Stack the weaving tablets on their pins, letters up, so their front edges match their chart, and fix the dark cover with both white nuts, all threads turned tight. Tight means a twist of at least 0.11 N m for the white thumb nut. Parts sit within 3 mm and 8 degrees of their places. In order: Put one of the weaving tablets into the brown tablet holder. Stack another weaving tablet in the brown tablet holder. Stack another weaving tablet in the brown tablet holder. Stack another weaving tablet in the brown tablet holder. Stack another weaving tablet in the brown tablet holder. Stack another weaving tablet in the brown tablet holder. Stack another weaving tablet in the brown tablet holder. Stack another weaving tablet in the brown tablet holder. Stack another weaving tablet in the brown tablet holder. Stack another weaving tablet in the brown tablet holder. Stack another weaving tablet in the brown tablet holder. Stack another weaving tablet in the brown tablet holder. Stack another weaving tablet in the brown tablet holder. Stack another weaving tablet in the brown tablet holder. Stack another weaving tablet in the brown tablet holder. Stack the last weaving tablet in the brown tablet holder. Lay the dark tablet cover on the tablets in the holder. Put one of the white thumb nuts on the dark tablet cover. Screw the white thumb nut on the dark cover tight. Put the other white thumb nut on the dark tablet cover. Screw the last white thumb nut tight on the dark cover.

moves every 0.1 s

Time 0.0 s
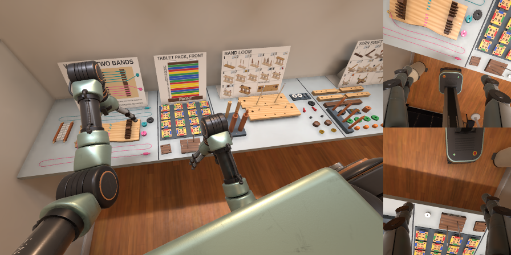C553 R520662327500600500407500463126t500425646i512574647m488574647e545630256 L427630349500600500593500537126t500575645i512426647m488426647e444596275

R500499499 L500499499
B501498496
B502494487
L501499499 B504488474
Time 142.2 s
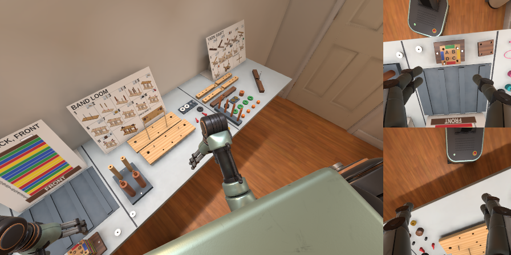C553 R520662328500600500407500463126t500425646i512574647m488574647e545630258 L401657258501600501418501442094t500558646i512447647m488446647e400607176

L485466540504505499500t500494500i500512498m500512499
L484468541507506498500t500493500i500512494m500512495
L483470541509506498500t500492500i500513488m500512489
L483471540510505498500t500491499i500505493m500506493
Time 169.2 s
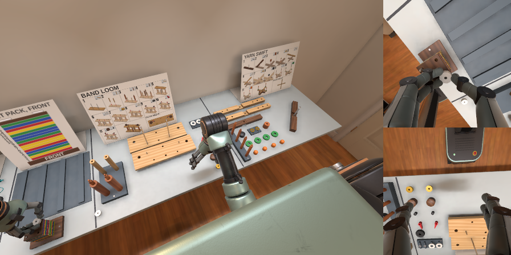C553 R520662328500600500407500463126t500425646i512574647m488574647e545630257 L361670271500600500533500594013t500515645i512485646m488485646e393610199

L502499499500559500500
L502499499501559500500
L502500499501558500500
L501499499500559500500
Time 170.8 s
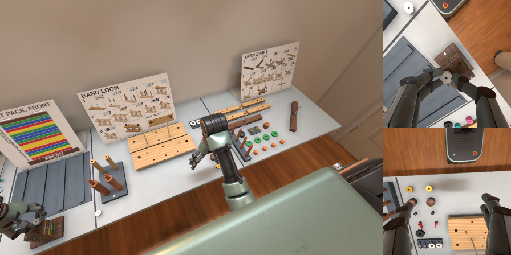C553 R520662328500600500407500463126t500425646i512574647m488574647e545630257 L361670271500600500453500412013t500516645i512485646m488486646e393610198

L501499501500559500500
L502500501500559500500
L502500501500558500500
L502499501500558500500
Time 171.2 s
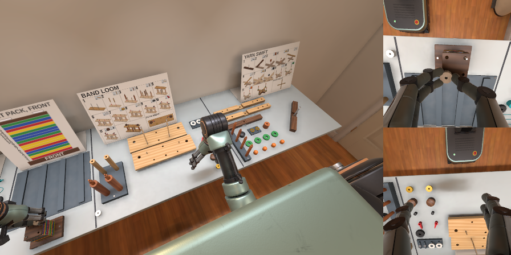C553 R520662328500600500407500463126t500425646i512574647m488574647e545630257 L360670271500600500404500473013t500516645i512485646m488486646e393610198

L502499500500559500500
L502499500500560500500
L502499500500560500500t500493498i500505499m500503499
L502499500500558500500t500498499i500502499m500501499
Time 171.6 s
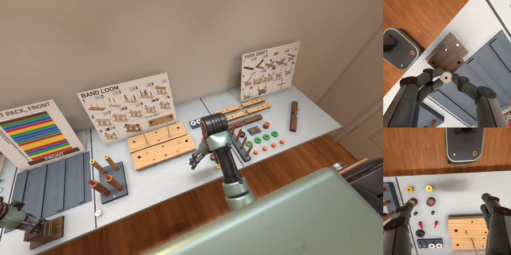C553 R520662328500600500407500463126t500425646i512574647m488574647e545630257 L361670271500600500415500553014t500516645i512485646m488486646e393610198

L502499500500555500500t500501500i500499500m500499500
L502500500500536500500t500502500i500498500m500498500
L501499500500516501500t500503500i500497500m500497500
L501499499t500503500m500497500
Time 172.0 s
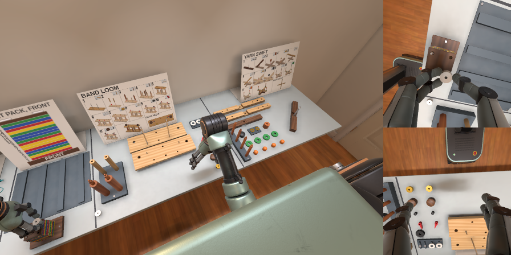C553 R520662328500600500407500463126t500425646i512574647m488574647e545630257 L361670271500600500445500584019t500519645i512482646m488483646e393610198

L501499499i500498500m500497500
L501499499500496500500
L501499499500476500500t500501500m500498500
L501498499500455500500t500501500i500499500m500498501
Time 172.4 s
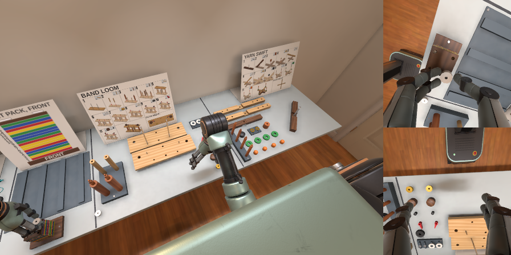C553 R520662328500600500407500463126t500425646i512574647m488574647e545630257 L361671271500600500429500570023t500521645i512481646m488481646e393610198

L501498499500443500500t500501500
L500498499500441500500i500499501
L500499498500441500500
L501499498500441500500i500499500
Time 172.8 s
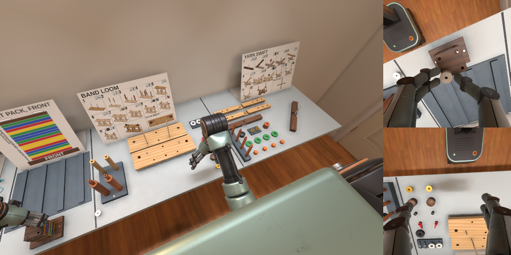C553 R520662328500600500407500463126t500425646i512574647m488574647e545630257 L360671271500600500400500496025t500522645i512480647m488479647e393610198

L502499498500440500500
L502498499500440500500
L502498499500441500500
L502499499500441500500
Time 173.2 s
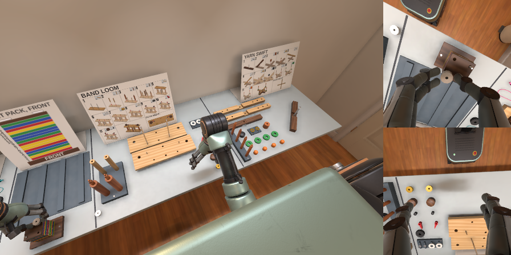C553 R520662328500600500407500463126t500425646i512574647m488574647e545630257 L361670271500600500436500423025t500522645i512479646m488479647e393610198

L502499499500441500500
L502499499500440500500
L502499499500440500500
L502499499500440500500
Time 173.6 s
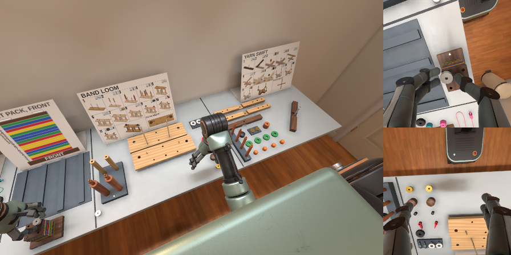C553 R520662328500600500407500463126t500425646i512574647m488574647e545630257 L361671270500600500514500401025t500522645i512479646m488479647e393610198

L502498500500441500500
L502498500500440500500
L502498500500441500500
L502499500500440500500
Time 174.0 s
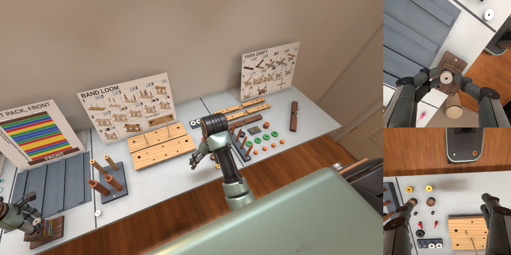C553 R520662328500600500407500463126t500425646i512574647m488574647e545630257 L361670271501600500583499445025t500522645i512479646m488479647e393610198

L502499500500441501500
L501499500500441501500
L501498500500441500500
L501498500500441500500
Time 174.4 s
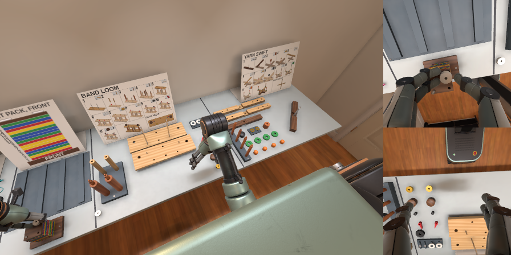C553 R520662328500600500407500463126t500425646i512574647m488574647e545630257 L361670271500600500597500524025t500522645i512479646m488479647e393610198

L501498500500440500500
L501499500500441500500
L500499500500441500500
L500499500500441500500t500496500i500503500m500504500
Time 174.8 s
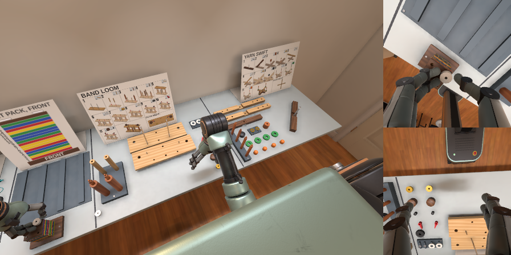C553 R520662328500600500407500463126t500425646i512574647m488574647e545630257 L361670271501600500548500588025t500522645i512479646m488479647e393610198

L501498500500440500500i500504500m500505500
L501498500500443501500t500495500m500505500
L501498499500463501500t500496500i500504500m500504500
L501499499500485500500t500499500i500501500m500501500
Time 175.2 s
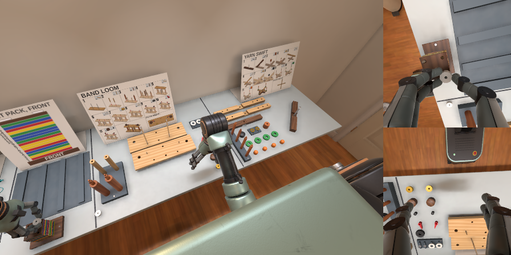C553 R520662328500600500407500463126t500425646i512574647m488574647e545630257 L361670271500600500487500599016t500517646i512483646m488484647e393610198

Lt500496498i500503499m500504498
Lt500492496i500505498m500506497
L501499500500504500500t500494497i500503498m500504498
L502499500500523500500t500494498i500504499m500505499
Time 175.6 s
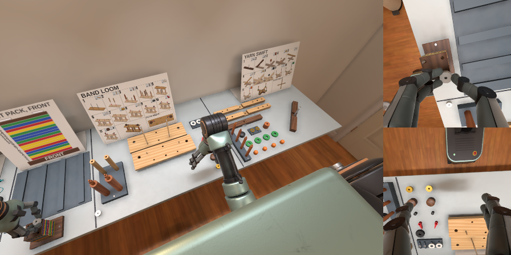C553 R520662327500600500407500463126t500425646i512574647m488574647e545630257 L361670271500600500490500600014t500516644i512484646m488485646e393610198

L502498499500544500500
L502498499500557500500i500505499
L502499499501559500500
L502499499501561500500
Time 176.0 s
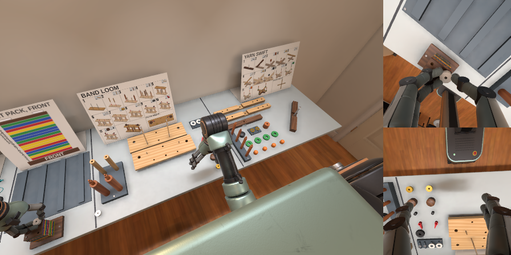C553 R520662328500600500407500463126t500425646i512574647m488574647e545630257 L361670271501600500563499578014t500516645i512484646m488485646e393610198

L502499499500560500500
L501499499500559501500
L501499499500560500500
L501498499500559500500
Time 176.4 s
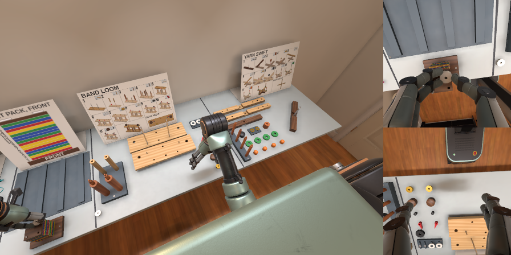C553 R520662328500600500407500463126t500425646i512574647m488574647e545630257 L361670271500600500600500506014t500516645i512484646m488485646e393610198

L501499499500560500500t500493497m500505498
L501499499501560500500t500494498
L501499499500559500500t500493497
L501499500500560500500t500491497i500506498m500506498
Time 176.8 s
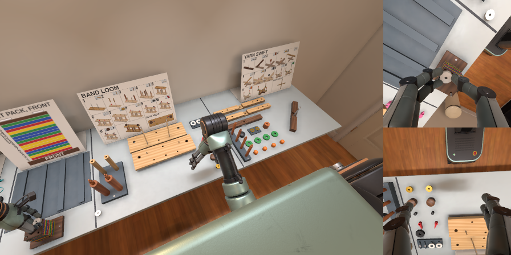C553 R520662328500600500407500463126t500425646i512574647m488574647e545630257 L361670271500600500571500430014t500516645i512484646m488486646e393610198

L501499500500559500500t500494498i500504499m500504499
L500498500500559500500t500493498
L501498500500559500500t500492497i500505498m500505498
L501499500500559500500t500491497m500506498
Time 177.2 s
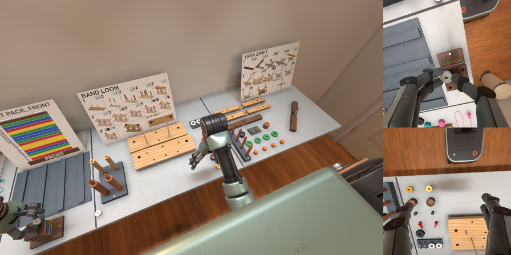C553 R520662328500600500407500463126t500425646i512574647m488574647e545630257 L361670271500600500496500400014t500516645i512485646m488486646e393610198

L501499500500560500500t500490496
L501499500500559500500
L501499500500559500500
L501499501500559500500
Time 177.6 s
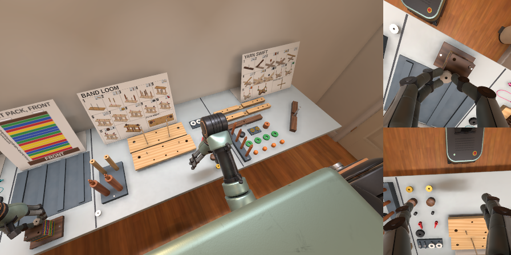C553 R520662328500600500407500463126t500425646i512574647m488574647e546630257 L361670271500600500423500436013t500516645i512485646m488486646e393610198

L502498501500559500500
L502498501500559500500
L502499500500560500500
L502499500500560500500
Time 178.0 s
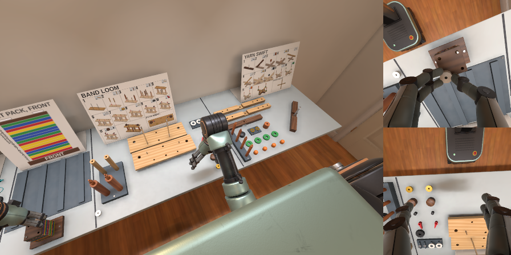C553 R520662328500600500407500463126t500425646i512574647m488574647e546630257 L361670271500600500401500514013t500516645i512485646m488486646e393610198

L502499500500559500500t500493498i500504499m500504499
L502499500500560500500t500498499i500501499m500502499
L502498500500556500500t500501500i500499500m500499500
L502499500500536500500t500502500i500498500m500498500
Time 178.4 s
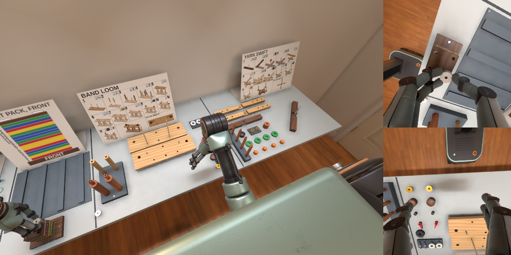C553 R520662328500600500407500463126t500425646i512574647m488574647e545630257 L361670271500600500440500580016t500517645i512483646m488485646e393610198

Lt500503500i500497500m500496500
L501499499500503501500t500503500i500497500
L501498499
Lt500502500m500497500
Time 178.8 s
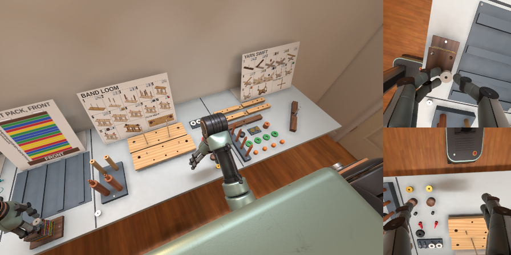C553 R520662328500600500407500463126t500425646i512574647m488574647e545630257 L361670271500600500445500583022t500520645i512480646m488482646e393610198

L501499499500496500500
L501499499500477500500t500501500
L501499499500455500500t500501500i500499500
L501498499500443500500
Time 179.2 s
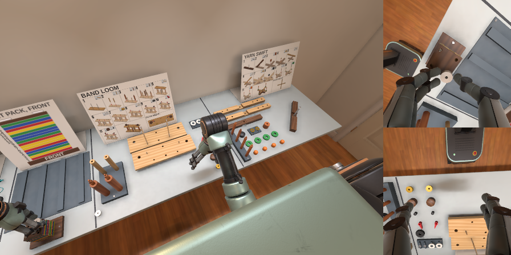C553 R520662328500600500407500463126t500425646i512574647m488574647e545630257 L361671271500600500416500555025t500521645i512480646m488480646e393610198

L500498499500441500500
L500499499500441500500
L501499498500440500500
L502499498500440500500
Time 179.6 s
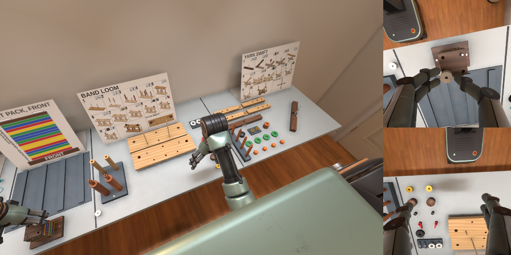C553 R520662328500600500407500463126t500425646i512574647m488574647e545630257 L361670271500600500403500475025t500522645i512479646m488480646e393610198

L502498498500439500500
L502499499500441500500
L502499499500441501500
L502499499500441500500
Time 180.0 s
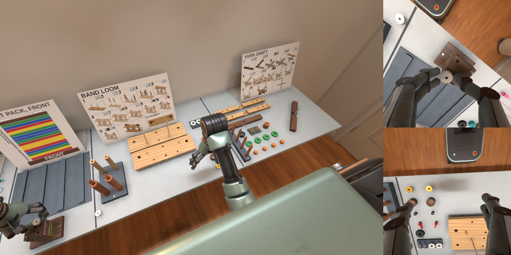C553 R520662328500600500407500463126t500425646i512574647m488574647e545630257 L361670271500600500454500411025t500522645i512479646m488480646e393610198

L502499499500440500500
L502499499500441500500
L502499500500441500500
L502498500500440500500
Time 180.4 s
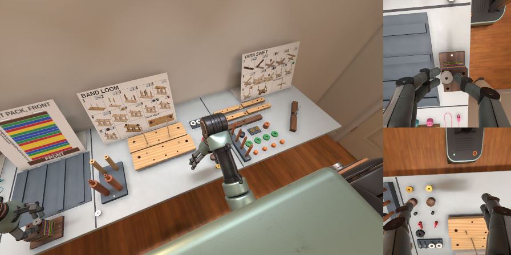C553 R520662328500600500407500463126t500425646i512574647m488574647e545630257 L361671271500600500534500406025t500522645i512479646m488480646e393610198

L502498500500441500500
L502498500500440500500
L502499500500440500500
L502499500500440501500
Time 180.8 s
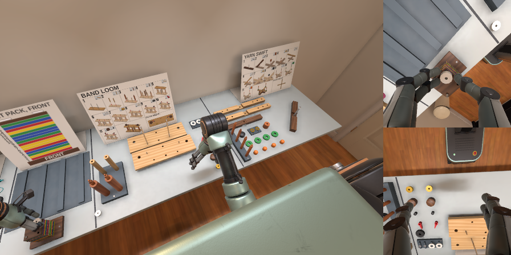C553 R520662328500600500407500463126t500425646i512574647m488574647e545630257 L361670271501600500593499462025t500522645i512479646m488480646e393610198

L501499500500440501500
L501499500500440500500
L501499500500441500500
L501498500500440500500
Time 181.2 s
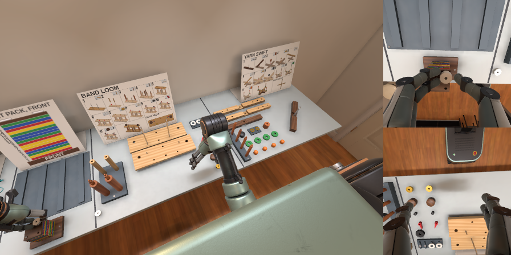C553 R520662328500600500407500463126t500425646i512574647m488574647e545630257 L361671271500600500590500544025t500522645i512479646m488480646e393610198

L501498500500442500500
L500498500500441500500
L500499500500440500500t500497500i500503500m500504500
L500499500500441501500t500496500
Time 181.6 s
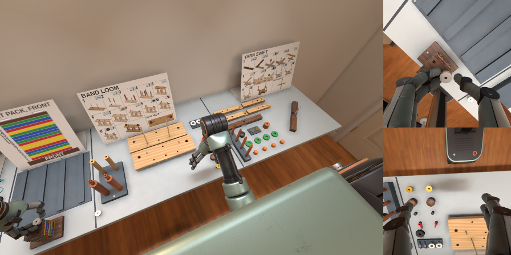C553 R520662328500600500407500463126t500425646i512574647m488574647e545630257 L361670271501600500528500596023t500520645i512480646m488481646e393610198

L501499499500445501500t500496500i500503500m500504500
L501499499500464500500t500496500i500504500m500504500
L501499499500485500500
L501499500500497500500t500498499i500501500m500501499
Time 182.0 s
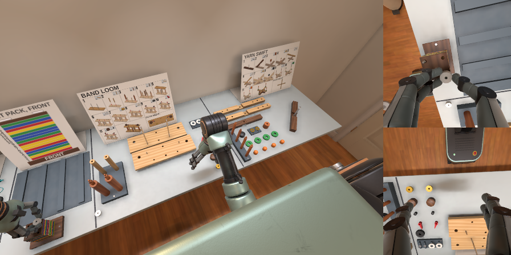C553 R520662328500600500407500463126t500425646i512574647m488574647e545630257 L361670271500600500486500599017t500517645i512483646m488484647e393610198

Lt500495498i500502499m500504498
L501499500500504500500t500492497i500505498m500506498
L502498499500523500500t500492497i500506498
L502498499500544500500t500492497i500507498m500507498
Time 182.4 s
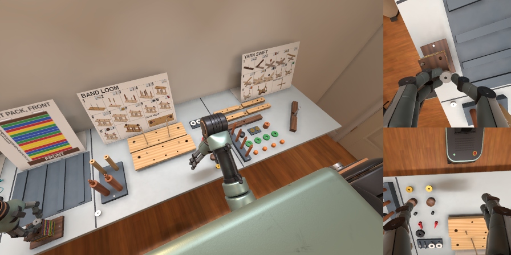C553 R520662328500600500407500463126t500425646i512574647m488574647e545630257 L361670271500600500506500600014t500516645i512483646m488485646e393610198

L502498499500557500500t500492497m500507498
L502498499500560500500t500491497
L502498499501560500500
L502499499501560500500t500493497i500505498m500505498
